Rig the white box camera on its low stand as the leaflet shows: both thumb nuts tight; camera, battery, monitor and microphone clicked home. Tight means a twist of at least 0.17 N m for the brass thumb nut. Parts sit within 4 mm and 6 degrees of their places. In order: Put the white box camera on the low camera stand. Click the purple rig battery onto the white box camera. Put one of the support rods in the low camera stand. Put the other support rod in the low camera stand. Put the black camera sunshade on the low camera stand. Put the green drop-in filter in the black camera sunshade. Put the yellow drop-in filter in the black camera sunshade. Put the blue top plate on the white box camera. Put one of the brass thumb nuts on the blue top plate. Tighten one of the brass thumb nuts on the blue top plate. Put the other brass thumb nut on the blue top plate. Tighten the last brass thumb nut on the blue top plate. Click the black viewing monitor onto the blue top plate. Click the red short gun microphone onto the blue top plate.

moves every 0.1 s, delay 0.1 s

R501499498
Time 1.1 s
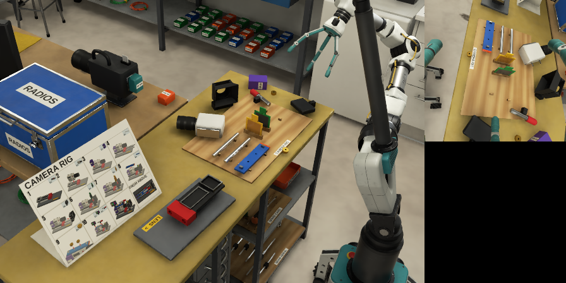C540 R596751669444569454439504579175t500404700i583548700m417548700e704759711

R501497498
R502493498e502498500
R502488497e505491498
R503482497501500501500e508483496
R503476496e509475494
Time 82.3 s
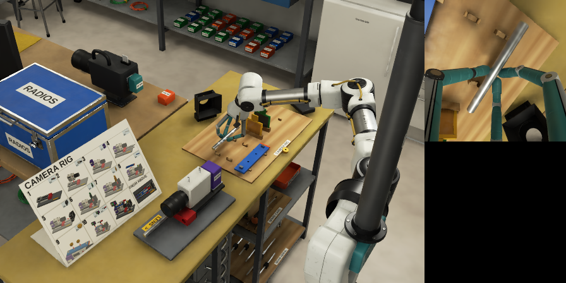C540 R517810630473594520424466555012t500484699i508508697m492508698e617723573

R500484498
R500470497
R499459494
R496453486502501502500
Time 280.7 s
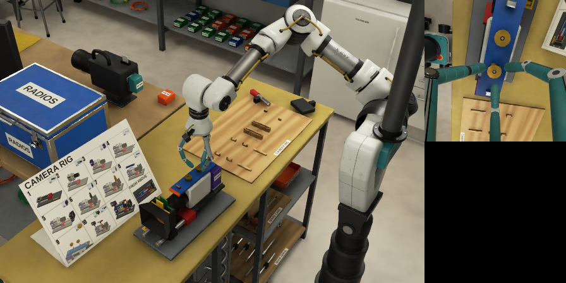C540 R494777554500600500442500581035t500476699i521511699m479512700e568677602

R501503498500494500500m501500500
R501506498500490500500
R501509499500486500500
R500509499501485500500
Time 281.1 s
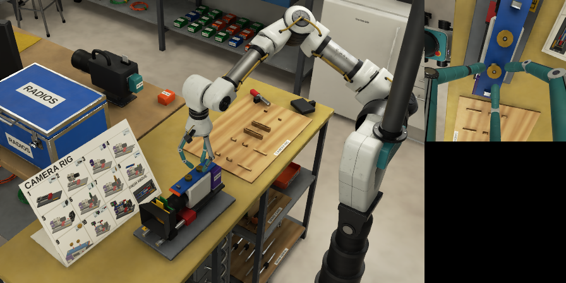C540 R494778554500600500435500576035t500476699i521512699m480512700e567679603

R500508499500487500500
R500505498500491500500
hold
hold
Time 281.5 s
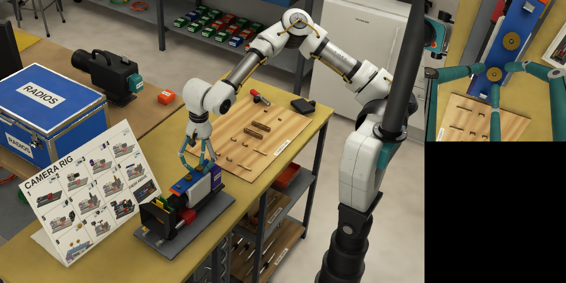C540 R494781554500600500426500567035t500476699i521512699m480512700e566681604

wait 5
R500499498
hold
hold
R500499497t500504500i497499500m503498500
R501498496t500504499i495497499m505497499
R501498496501500500500t500501500i498499500m502499500
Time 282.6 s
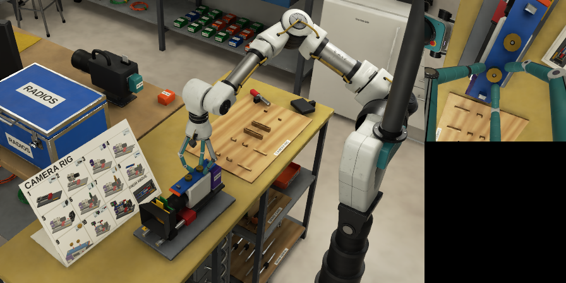C540 R494781553500600500425500566031t500478699i519511699m481511700e566681603

Rt500504500i496498500m504498500
Rm503498500
Rt500504500i496498500m504497500
Rt500504500i496498500m500499500
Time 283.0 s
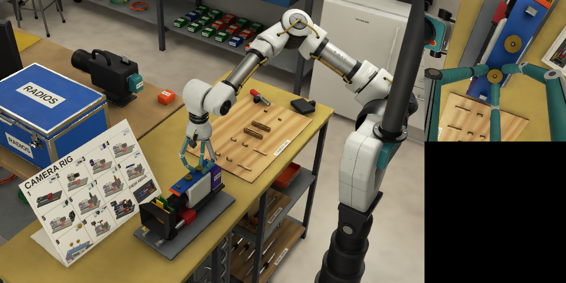C540 R494781553500600501425499566022t500483699i515509700m485509700e566681603

Rt500504499i494497498m506496498
Rt500509497i488493495m513493495
R500500498500503500500t500512495i484490493m518490492
R500499498500517501500m517490493e501493495
R500499498500534501500
R500499498500548501500m515489494e502484486
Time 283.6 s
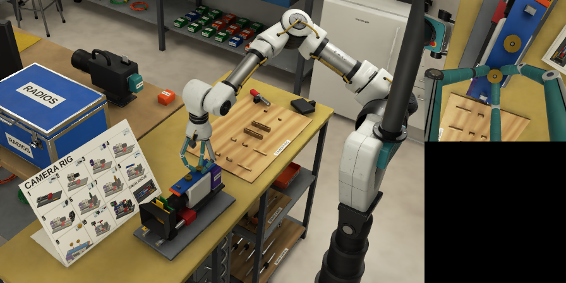C540 R494781553500600501431499572018t500484698i513507699m487509699e566679602

R500499498500552500500t500514496i482491493m516486493
R500499498500540500500t500516495i478492492m516482492
R499499498500524500500t500518494i474494490m516478491
Ri475496491m515475490
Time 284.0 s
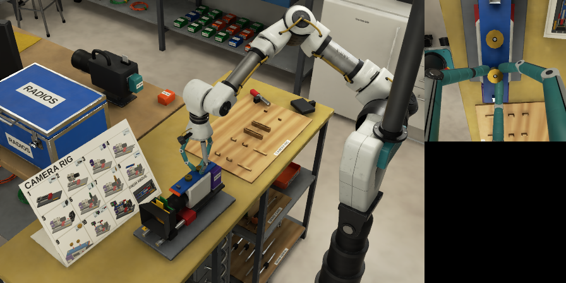C540 R493781553500600501473499596018t500485698i513502698m491514699e567676598

Ri476498492m515473490
Ri476499492m514472490
Ri476500492m513471490
R502499498500503500500i476501492m512470490
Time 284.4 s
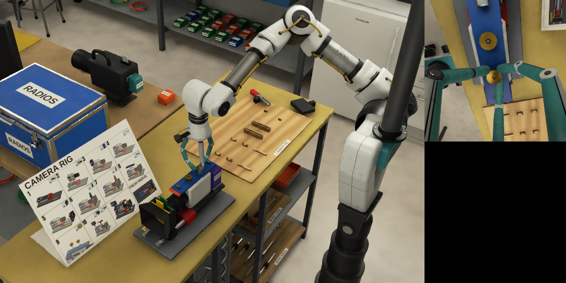C540 R493781553500600501478499598017t500485698i513502698m490513699e567675598

R502499498500516500500
R502499498500528500500i476503492m512469489e501491490
R502498498500527500500
R501498499500518500500i473504491
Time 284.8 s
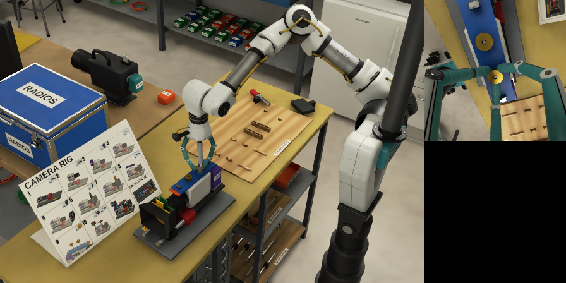C540 R494781553500600501498499600017t500486698i514502698m486510699e567673596

Rt500515494i472506491
hold
hold
hold
R501498499500494500500t500511497i482498494m516485493
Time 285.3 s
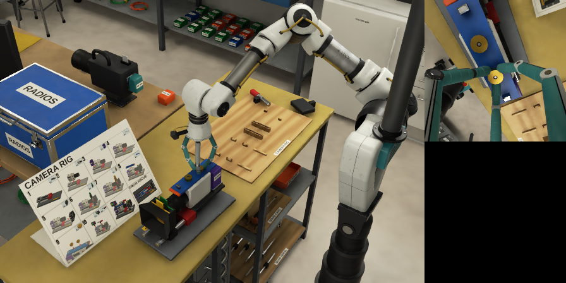C540 R494781553500600500505500600017t500486698i514502698m486510699e567673595

R501498499500486500500t500504499i493502498m504493498
R501499499500479500500t500499500i500501500m499500500
R501499499500477500500t500499500i501501500m498500500
R501499499500482500500t500498500i501501500m498500500
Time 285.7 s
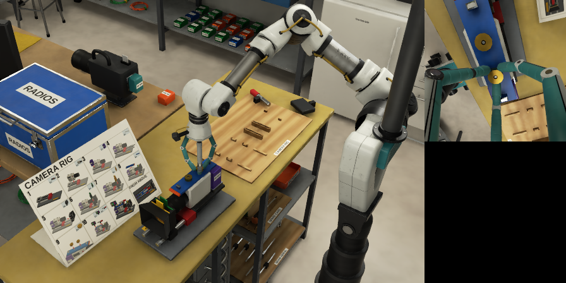C540 R494781553500600500487500599021t500484698i516502698m485511699e567675597

R501498499500488500500t500498500i501502500m498501500
R501496499t500496500i503502500m497502500
R501492499500496501500t500498500i501501500m498501500
R503486501500495501500t500497500i503505500m498501500e506493503
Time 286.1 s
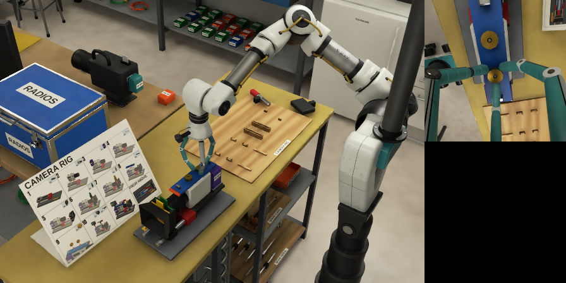C540 R494780553500600500476500597027t500480698i518504699m482512699e567675599

R506480506501492502500t500497501i503506501m497500500
R514479517501487505500t500495501i504507501m496501500
R522481529502481508500t500496501
R533487543503475511500t500494500i505504500m495502500
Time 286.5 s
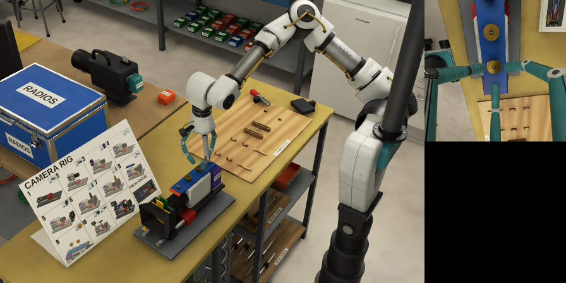C540 R497774557495600501465497594037t500475699i522512699m478513700e573671604

R541491553504471513500t500497500i502502500m498501500e561483557
R546495558507469514500t500493500i506504500m495503500
R548499559509468514500t500497500i502502500m498501500
R547505557512467512500t500493500i506504500m494503500
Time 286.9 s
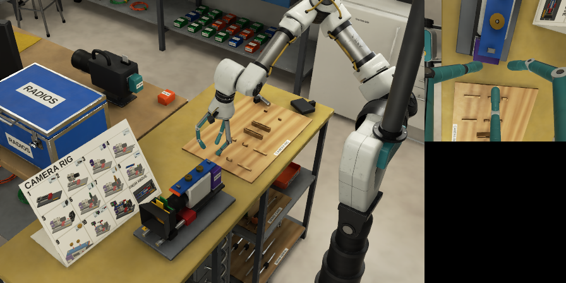C540 R508772576480598503438485577050t500468699i527515699m473516700e593666621

R546510556513467510500t500498500i502502500m497501500e565506546
R544515554515467507500t500493500i506504500m493504500e561512542
R543518554516467504500t500497500i502501500m498502500e559529546
R542520554517468500500t500493500i506503500m494504500e557547550
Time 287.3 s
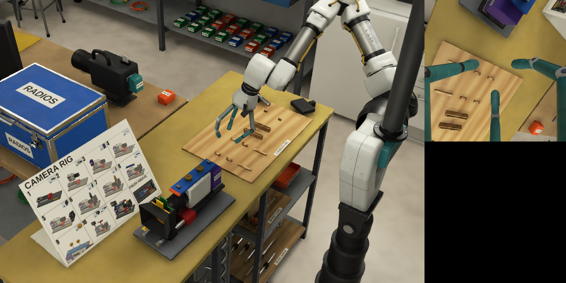C540 R521776594468594508418468547063t500462699i532519699m467519700e613669636

R542521555517468497500t500498500i503501500m498501500e558560550
R541521557516468494500t500493500i507504500m493503500e558560542
R541520557516468493500t500498500i503502500m498501500e559556533
R541520556516468492500t500493500i506504500m494504500e559553525
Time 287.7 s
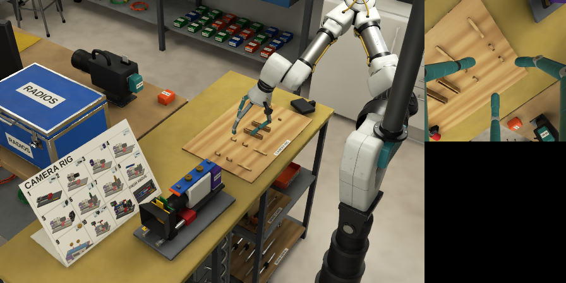C540 R534783613468594513406467510075t500456699i538522699m462522700e631687650

R541520556516469491500t500497500i502501500m498502500e559550519
R541520556516469490500t500493500i506503500m493504500e559550514
R541520556516469490500t500498500i502501500m497501500e559545508
R541520557515468489500t500493500i506504500m494503500e558539503
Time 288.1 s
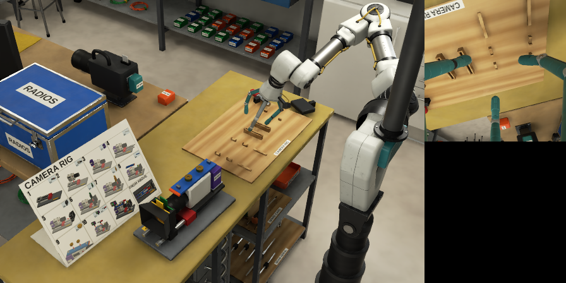C540 R547789631471594518407477473088t500450699i543525699m456525700e649702655

R541520557514468489500t500498500i503502500m498501500e555538498
R541520557512468488500t500493500i507504500m494504500
R540520558510467487500t500498500i502501500m498501500
R540519558506467486500t500493500i506503500m494504500
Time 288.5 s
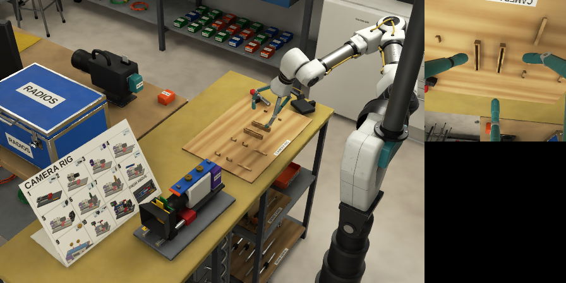C540 R560796650476595521420493440100t500443699i549528700m451528700e665712655

R540518559503467485500t500497500i502501500m497501500
R540517559499467485500t500493500i506504500m493504500
R539516560495467486500t500498500i503502500m498501500
R539515560492467487500t500493500i506504500m494504500
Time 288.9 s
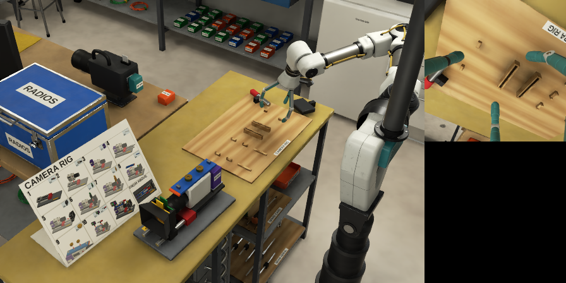C540 R573802669484598514446504416113t500437699i554532700m446531700e674716652

R539513560490467489500t500493500i507503500m494504500
R538512557490468491500
R535510553489471494500
R528508542491476496500e486495504
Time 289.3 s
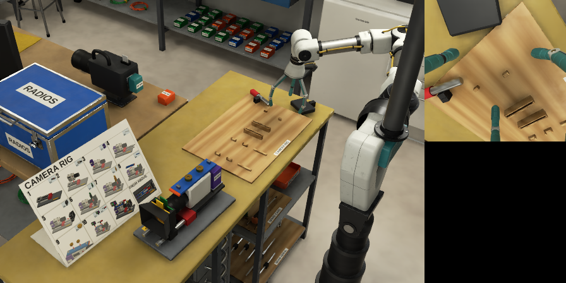C540 R585807686493600499478497403127t500430699i561534700m440535700e674717652

R520505530493483497500
R511502517497489499500
R506500507499495499500
hold
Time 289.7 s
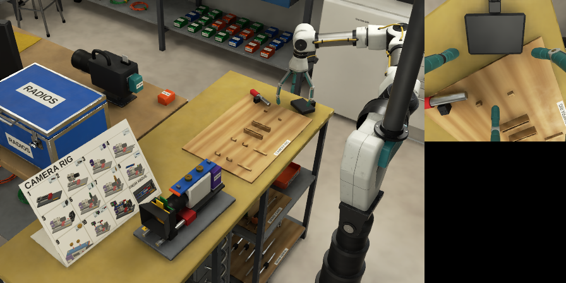C540 R590809694495600492493491401127t500430699i561534700m440535700e671716653

hold
hold
R500502498
R501506497
R501513496
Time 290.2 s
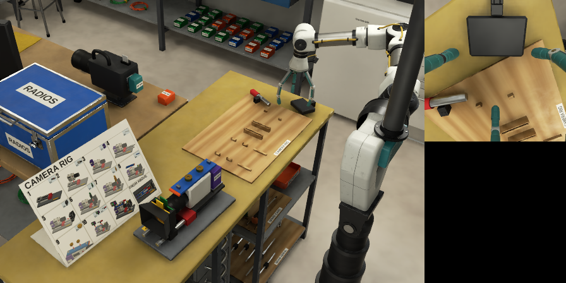C540 R590809694496600492493491401127t500430699i561534700m440535700e671716653

R501519496
R501522496
R501522497
R500517497
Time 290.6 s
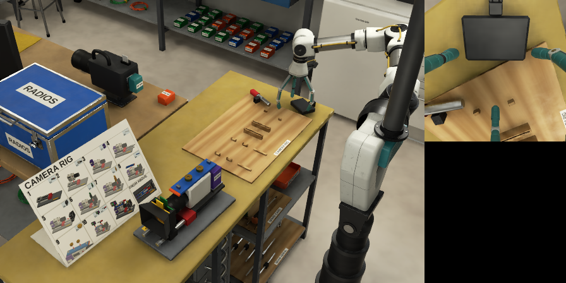C540 R591816693496600492493491401127t500430699i561534700m440535700e670717654

R500513497
R500507498
hold
hold
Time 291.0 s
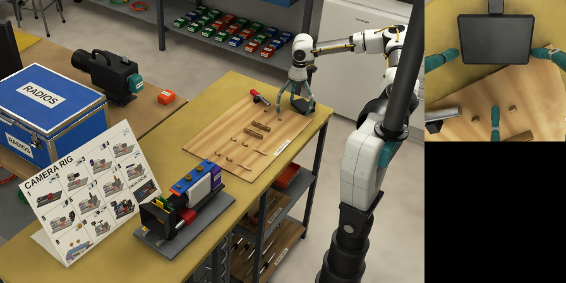C540 R591820693496600492493491401127t500430699i561534700m440535700e669718654

Rt500503500i498499500m501499500
Rt500509500i493497500m506496500
Rt500512500i490495500m509494500
Rt500512500i490494500m509494500
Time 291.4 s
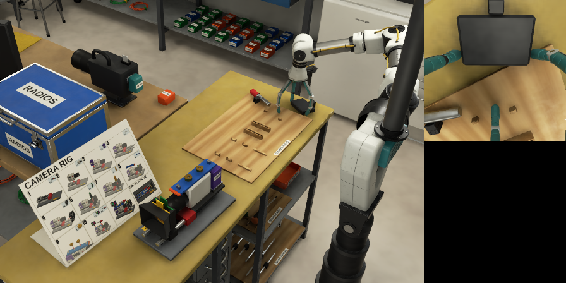C540 R591820693496600492493492401114t500438699i556533700m446531700e669718654

Rt500499500i501500500m510494500
Rm510495500
Rm510495500
Rm510494500
